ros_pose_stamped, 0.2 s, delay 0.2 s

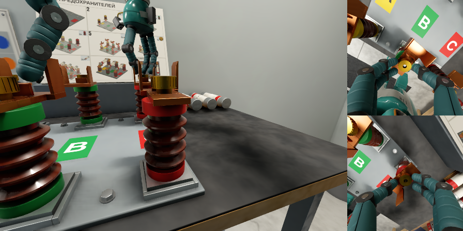R 571 -147 159, 1 -1 -100, 63 -78 1, 29, tips 0 -24 146, 12 22 147, -12 22 147. L 351 37 152, -1 0 -100, 36 -93 0, 29, tips 0 24 146, 12 -23 147, -12 -22 147. Base. Camera 180 -43 144, 85 -44 -29, -46 -89 0
right_pose: {position: {x: 0.5714, y: -0.1469, z: 0.1587}, orientation: {x: 0.943, y: 0.333, z: 0.003, w: 0.004}}
right_gripper: {position: 0.0288}
right_thumb: {thumb_x: 0.0000, thumb_y: -0.0239, thumb_z: 0.1456}
right_index: {index_x: 0.0115, index_y: 0.0216, index_z: 0.1466}
right_middle: {middle_x: -0.0115, middle_y: 0.0224, middle_z: 0.1468}
left_pose: {position: {x: 0.3505, y: 0.0372, z: 0.1518}, orientation: {x: -0.983, y: -0.184, z: 0.003, w: 0.001}}
left_gripper: {position: 0.0292}
left_thumb: {thumb_x: 0.0000, thumb_y: 0.0239, thumb_z: 0.1456}
left_index: {index_x: 0.0115, index_y: -0.0225, index_z: 0.1465}
left_middle: {middle_x: -0.0115, middle_y: -0.0223, middle_z: 0.1466}
base: {forward: 0.0000, left: 0.0000, turn_left: 0.000}

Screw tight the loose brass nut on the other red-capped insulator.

right_pose: {position: {x: 0.5714, y: -0.1474, z: 0.1523}, orientation: {x: 0.817, y: 0.576, z: 0.002, w: 0.005}}
right_gripper: {position: 0.0196}
right_thumb: {thumb_x: 0.0000, thumb_y: -0.0189, thumb_z: 0.1457}
right_index: {index_x: 0.0115, index_y: 0.0182, index_z: 0.1467}
right_middle: {middle_x: -0.0115, middle_y: 0.0186, middle_z: 0.1470}
left_pose: {position: {x: 0.3505, y: 0.0370, z: 0.1517}, orientation: {x: -0.983, y: -0.184, z: 0.003, w: 0.001}}
left_gripper: {position: 0.0299}
left_thumb: {thumb_x: 0.0000, thumb_y: 0.0238, thumb_z: 0.1456}
left_index: {index_x: 0.0115, index_y: -0.0222, index_z: 0.1466}
left_middle: {middle_x: -0.0115, middle_y: -0.0222, middle_z: 0.1469}
base: {forward: 0.0001, left: 0.0001, turn_left: 0.000}
